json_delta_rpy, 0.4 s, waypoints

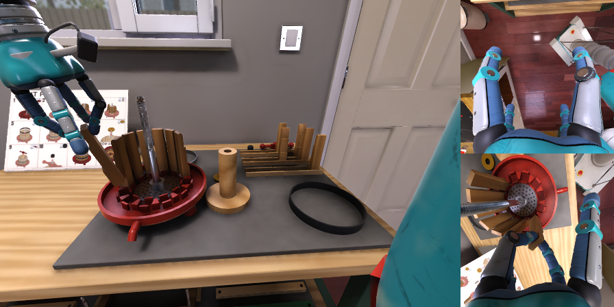R 504 -100 215, 1 -22 -97, 21 95 -22, 5, tips 0 -9 122, 85 0 117, 0 10 122, -81 0 120. L 412 289 403, 0 0 -100, 0 -100 0, 126, tips 0 73 123, 73 0 123, 0 -73 123, -73 0 123. Base. Head -46 24. Camera 142 -67 298, 63 -66 -41, -72 -70 0

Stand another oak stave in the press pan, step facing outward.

{"right": {"position": {"x": 2.4, "y": -5.2, "z": -18.1}, "rotation": {"roll": -0.1, "pitch": -0.3, "yaw": 0.0}, "grip": 0.00, "thumb": {"thumb_x": 0.0, "thumb_y": 19.3, "thumb_z": -13.6}, "index": {"index_x": 0.5, "index_y": 0.0, "index_z": -0.1}, "middle": {"middle_x": 0.0, "middle_y": -28.7, "middle_z": -22.7}, "ring": {"ring_x": -4.8, "ring_y": 0.0, "ring_z": -3.5}}, "left": {"position": {"x": -0.9, "y": -0.2, "z": 0.2}, "rotation": {"roll": 0.0, "pitch": 0.0, "yaw": 0.2}}, "base": {"forward": -0.1, "left": 0.0, "turn_left": 0.0}}
